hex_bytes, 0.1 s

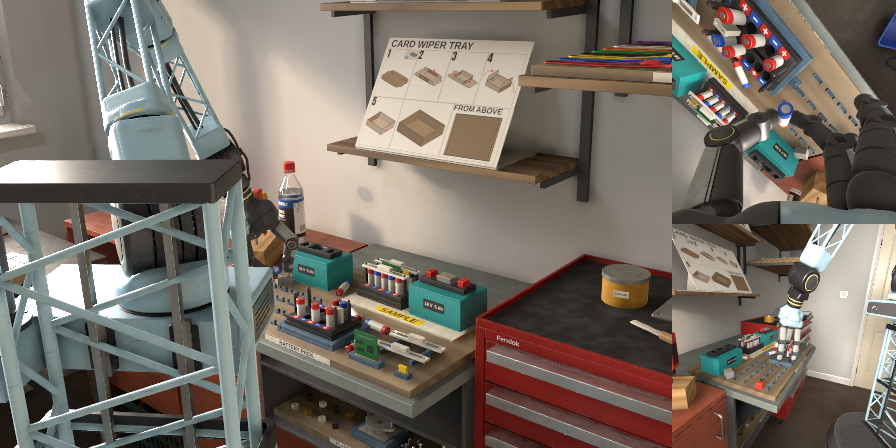R -156 626 1650, 38 92 12, -93 37 6, 12, tips 0 -18 175, 30 99 175, 0 17 178, -30 102 173. Base. Camera 1633, -1 31 95, 100 4 0

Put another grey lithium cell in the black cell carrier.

8827608058208C26A9FFC8008008008007EB80A8008008008007E280F800800800
